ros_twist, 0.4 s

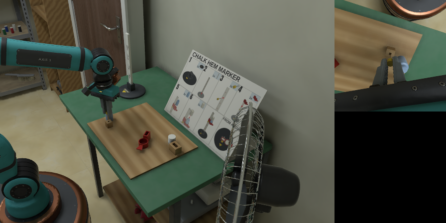R 445 -77 886, 0 0 -100, -50 86 0, 13. Camera 75 -1102 1611, 45 69 -56, 84 -54 0

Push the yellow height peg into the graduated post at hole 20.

twist: {linear: {x: 0.037, y: 0.051, z: 0.066}, angular: {x: 0.12, y: -0.55, z: -0.02}}
gripper: {position: 0.000}
